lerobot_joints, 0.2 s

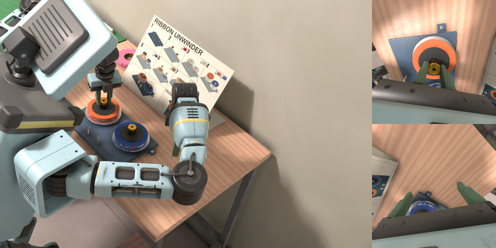R joints 119 50 -80 104 93 -100 96, 507 -261 967, 0 0 -100, -67 -74 0, 110. L joints 129 24 -98 106 -81 84 -30, 457 65 934, 0 0 -100, 94 -35 0, 29. Torso joints 384. Base. Camera -331 -908 2054, 58 43 -69, 70 -70 15
{"right_j1.pos": 119.0, "right_j2.pos": 49.9, "right_j3.pos": -80.1, "right_j4.pos": 103.7, "right_j5.pos": 92.6, "right_j6.pos": -100.0, "right_j7.pos": 96.4, "right_grip.pos": 100, "left_j1.pos": 129.4, "left_j2.pos": 24.4, "left_j3.pos": -98.1, "left_j4.pos": 106.2, "left_j5.pos": -81.5, "left_j6.pos": 83.8, "left_j7.pos": -29.7, "left_grip.pos": 26, "t1.pos": 384.4, "forward.pos": 0.0, "left.pos": 0.0, "turn_left.pos": 0.0}

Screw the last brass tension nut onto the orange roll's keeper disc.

{"right_j1.pos": 118.8, "right_j2.pos": 49.9, "right_j3.pos": -80.2, "right_j4.pos": 103.5, "right_j5.pos": 92.5, "right_j6.pos": -99.9, "right_j7.pos": 96.3, "right_grip.pos": 100, "left_j1.pos": 128.7, "left_j2.pos": 24.1, "left_j3.pos": -97.6, "left_j4.pos": 105.6, "left_j5.pos": -81.9, "left_j6.pos": 84.3, "left_j7.pos": -58.0, "left_grip.pos": 1, "t1.pos": 385.0, "forward.pos": 0.0, "left.pos": 0.0, "turn_left.pos": 0.0}
